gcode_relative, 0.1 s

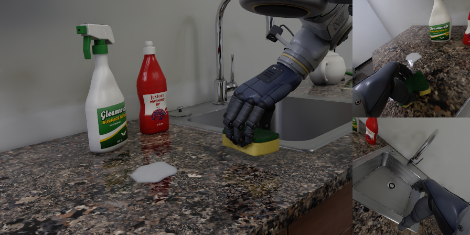R 524 -304 1118, 0 0 -100, 100 0 0, 96, tips 15 -12 123, 21 106 124, 4 106 125, -13 107 122, -28 104 102. L 559 125 963, 25 -1 -97, -30 -95 -7, 43, tips 16 -18 124, 21 -76 126, 4 -77 125, -13 -74 122, -28 -75 109. Camera 139 676 1160, 73 -65 -23, -68 -74 -6

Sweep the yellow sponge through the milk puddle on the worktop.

T1 G91 G1 X0.0 Y0.4 Z0.1
T2 G91 G1 X3.0 Y18.2 Z-0.5 A0.0 B0.0 C-3.9 S25.9
